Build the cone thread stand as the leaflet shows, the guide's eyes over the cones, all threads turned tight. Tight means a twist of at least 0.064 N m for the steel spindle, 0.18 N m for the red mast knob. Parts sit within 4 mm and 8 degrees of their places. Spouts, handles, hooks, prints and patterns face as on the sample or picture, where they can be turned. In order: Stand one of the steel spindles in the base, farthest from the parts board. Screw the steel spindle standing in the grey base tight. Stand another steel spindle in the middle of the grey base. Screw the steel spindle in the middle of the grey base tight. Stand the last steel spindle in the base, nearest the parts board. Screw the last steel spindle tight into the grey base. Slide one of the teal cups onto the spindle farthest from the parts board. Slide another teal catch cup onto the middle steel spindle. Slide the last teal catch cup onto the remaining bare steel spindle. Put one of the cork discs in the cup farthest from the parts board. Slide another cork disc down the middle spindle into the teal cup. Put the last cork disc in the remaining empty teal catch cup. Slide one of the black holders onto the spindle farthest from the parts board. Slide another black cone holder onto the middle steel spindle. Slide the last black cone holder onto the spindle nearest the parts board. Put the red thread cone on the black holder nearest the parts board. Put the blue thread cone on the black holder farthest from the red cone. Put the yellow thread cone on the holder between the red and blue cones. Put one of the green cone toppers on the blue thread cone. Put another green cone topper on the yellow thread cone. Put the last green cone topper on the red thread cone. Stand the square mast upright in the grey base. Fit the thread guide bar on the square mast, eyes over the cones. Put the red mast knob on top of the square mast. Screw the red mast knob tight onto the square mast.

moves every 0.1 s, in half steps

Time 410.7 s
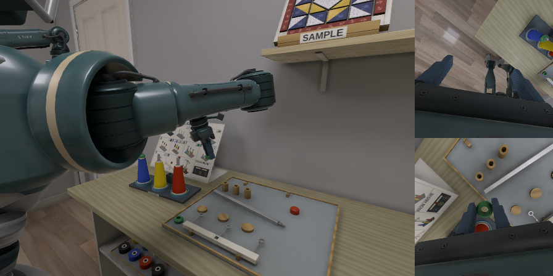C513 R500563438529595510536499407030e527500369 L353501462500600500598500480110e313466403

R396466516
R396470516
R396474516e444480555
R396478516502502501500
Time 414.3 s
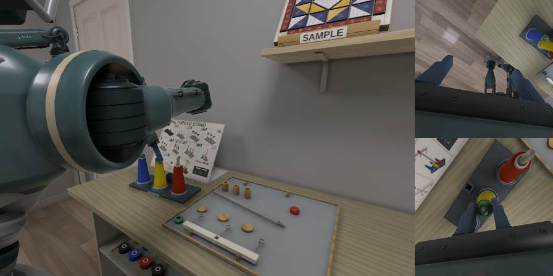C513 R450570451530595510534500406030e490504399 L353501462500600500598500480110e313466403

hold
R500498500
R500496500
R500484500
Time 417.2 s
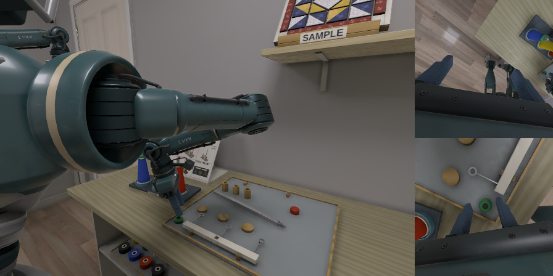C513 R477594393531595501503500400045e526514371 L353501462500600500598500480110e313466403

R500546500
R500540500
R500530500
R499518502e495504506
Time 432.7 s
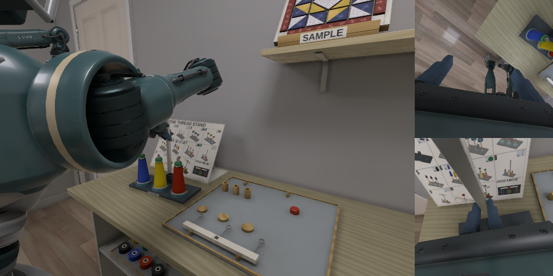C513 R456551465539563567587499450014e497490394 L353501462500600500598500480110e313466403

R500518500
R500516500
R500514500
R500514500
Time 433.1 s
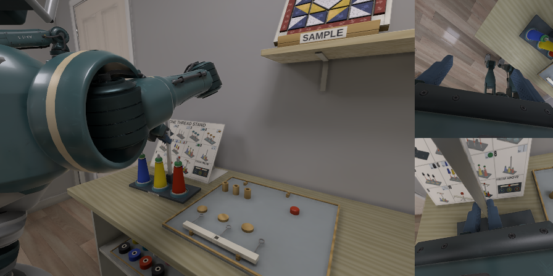C513 R456554465539563567587499450014e496492394 L353501462500600500598500480110e313466403

hold
hold
hold
R500500500
R500502500500502500500
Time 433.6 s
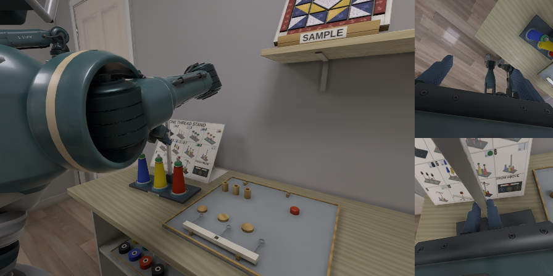C513 R456556465539563567587499450014e496493395 L353501462500600500598500480110e313466403

R500514500
R498526499
R500534500
R500534500
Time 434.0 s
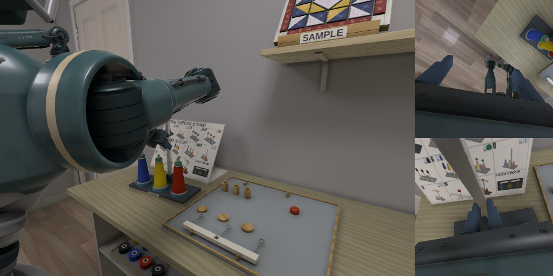C513 R456561465540563567586499450014e496496395 L353501462500600500598500480110e313466403

R500522500
R500510500
hold
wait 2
R500502500500500500515
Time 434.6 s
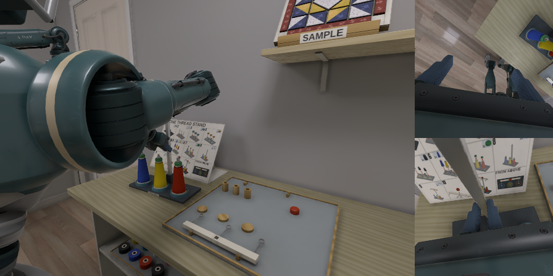C513 R456563465540563567586499450014e495498396 L353501462500600500598500480110e313466403

hold
hold
R500500500
R500490500
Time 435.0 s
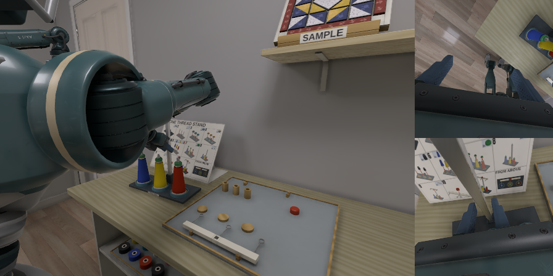C513 R456564465540563567586499450029e495498396 L353501462500600500598500480110e313466403

R500474500
R500452500e505466491
R500432500e505456488
R500412500e509450484
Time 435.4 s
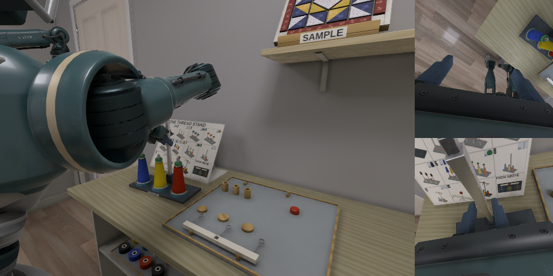C513 R456554465540563567586499450029e496492394 L353501462500600500598500480110e313466403

R501398498e510446479
R501392496497496497500e507444477
R502390491491492492500e508444473
R506404487486488485500e504448474
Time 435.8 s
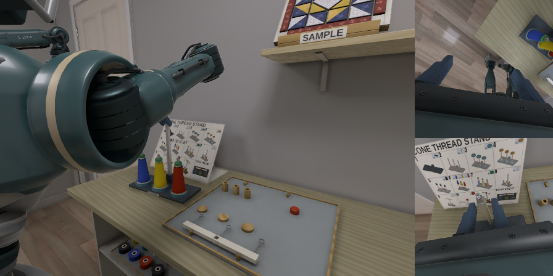C513 R457531464539564566588496452029e498480389 L353501462500600500598500480110e313466403

R509430481482484481500
R511456475479482479500
R511476475477480477500
R513490476477478477500
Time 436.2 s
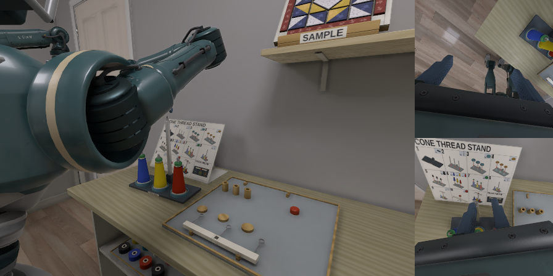C513 R459520459541567562591476466029e499473385 L353501462500600500598500480110e313466403

R513498476477478477500
R514502475477478477500
R512506474476478479500
R511510475476478479509
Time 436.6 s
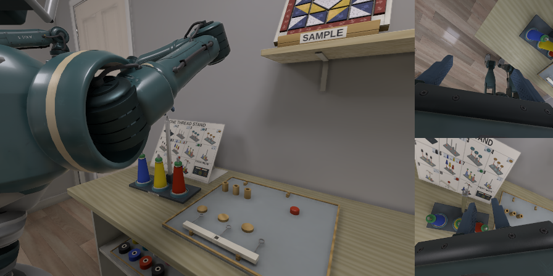C513 R461520454542571556589457487029e501471382 L353501462500600500598500480110e313466403

R511512475476476479500
R513514476476476479500
R513516476476478482500
R511518475476478482500
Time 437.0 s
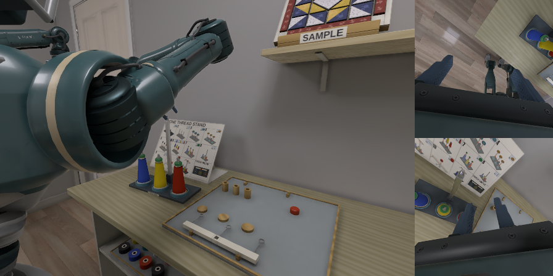C513 R464523449544574551582444512038e503470381 L353501462500600500598500480110e313466403

R512518474476476482500
R512520474475476483500
R513520476475476483500
R513522476475474483500e507496492
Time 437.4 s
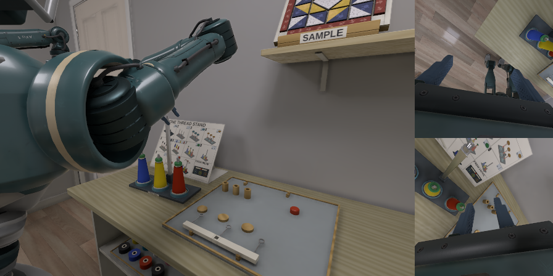C513 R467527443545577545570438537038e505471380 L353501462500600500598500480110e313466403

R511524475476474485500
R511522475476476485500
R511524475476476485500
R513524476475474486500
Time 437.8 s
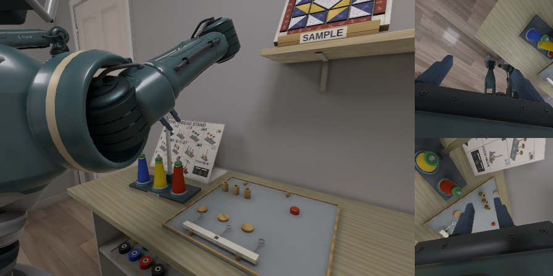C513 R469532438546580539553440560038e506470378 L353501462500600500598500480110e313466403

R514524475475474486500
R512524474475474486500
R511526475474474488500
R511526475474474488500
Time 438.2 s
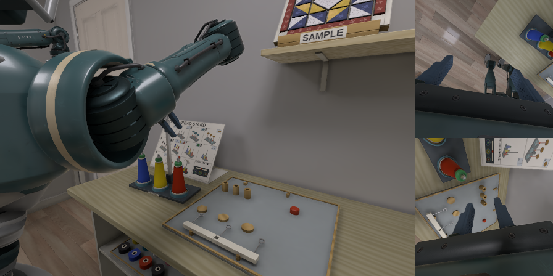C513 R472538432547582533533449579038e509472378 L353501462500600500598500480110e313466403

R511526475475474489500
R511526475475474489500
R514526475475474489500
R514526475475474489500
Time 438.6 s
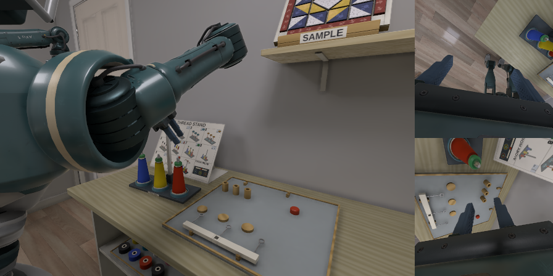C513 R474543427548584526512464592038e510474377 L353501462500600500598500480110e313466403

R511526475474474490500
R509520481480480493500
R504510490490490496500
hold
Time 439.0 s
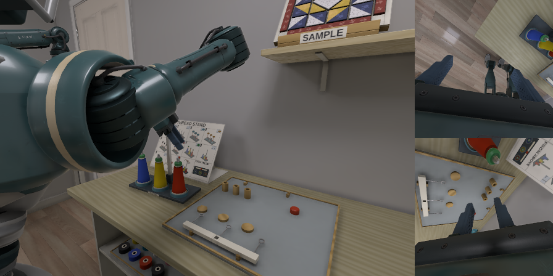C513 R476547423549584521497477597038e512475377 L353501462500600500598500480110e313466403

hold
hold
R505512491490488496500
R510524479478476494500
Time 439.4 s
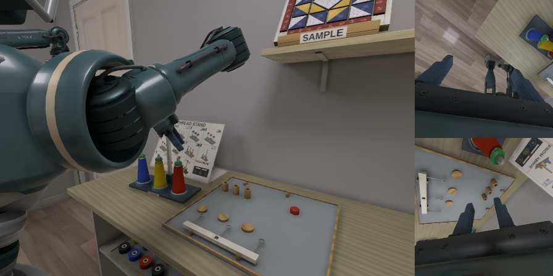C513 R477549421549585520491482598038e512476377 L353501462500600500598500480110e313466403

R512528474474472493500e505504497
R512526474474472493500
R511524475474472493500
R513526476474474493500
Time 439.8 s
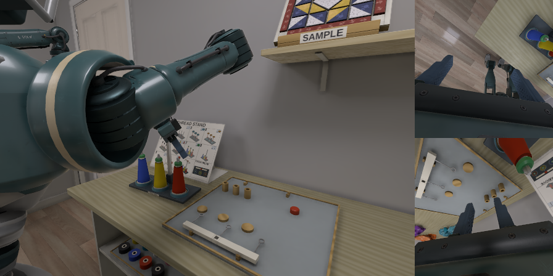C513 R479555416550586513470503595038e513477376 L353501462500600500598500480110e313466403

R514526475474474493500
R511526475473472495500
R511526475473472495500
R511526475474472496500
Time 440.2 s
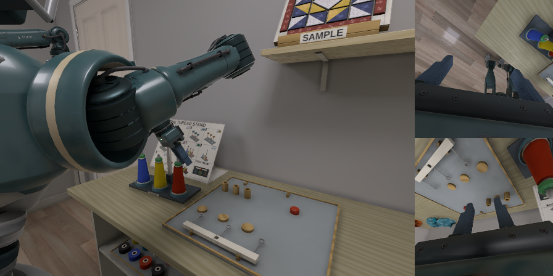C513 R482560410551586507452523585038e514480377 L353501462500600500598500480110e313466403

R511526475473472498500
R512526474473472498500
R512524474473474498500
R513524476474474499500
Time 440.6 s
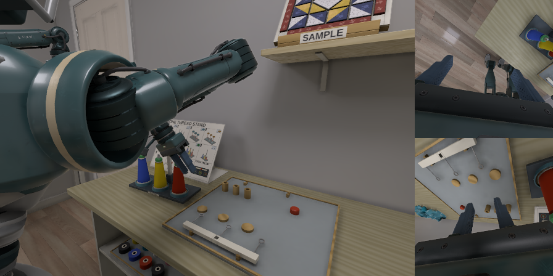C513 R485566404552585500436539567038e516482377 L353501462500600500598500480110e313466403

R513524476473472500500
R511524475473472500500
R511524475473472500500
R511524475473472500500
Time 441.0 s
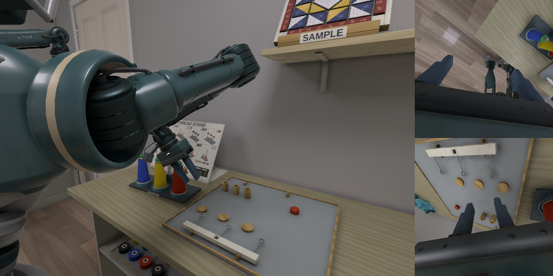C513 R487571399552585494424550542038e517485376 L353501462500600500598500480110e313466403

R511522475473474500500e513528498
R511522475473474500500
R512522474473474503500
R512520474473472503500
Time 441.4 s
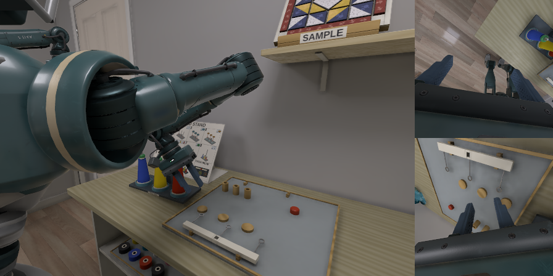C513 R490576393553584487418554516038e520490376 L353501462500600500598500480110e313466403

R511520475473472503500
R511520475472474505500e510524495
R513520476472474505500e516532490
R513518476472474505500e511528494
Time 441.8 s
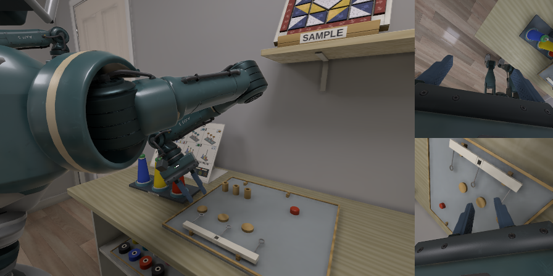C513 R492580388553582480415552487038e522495375 L353501462500600500598500480110e313466403

R511518475473474506500e507514495
R511518475473474506500
R511516475472474508500
R511514475472474508500
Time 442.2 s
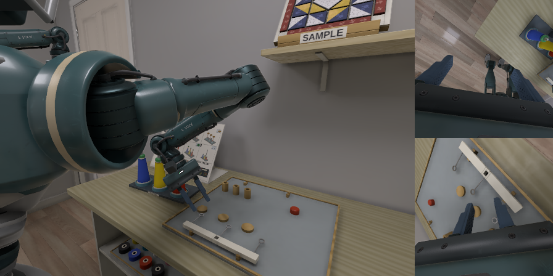C513 R495584383554580474418542461038e523497374 L353501462500600500598500480110e313466403

R512514474472474508500e512522489
R512512474472474508500e516530485
R511512475474474509500
R511512475472476510500
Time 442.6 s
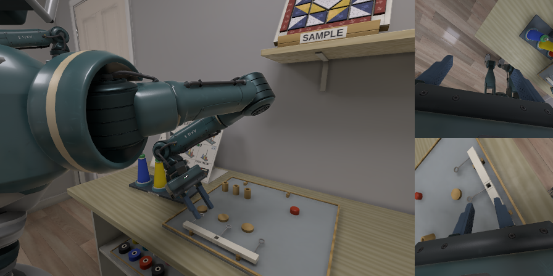C513 R497586377554578468426526438038e526502371 L353501462500600500598500480110e313466403

R511510475472476510500
R511508475472476510500
R511506478475478510500
R509504481479482508500
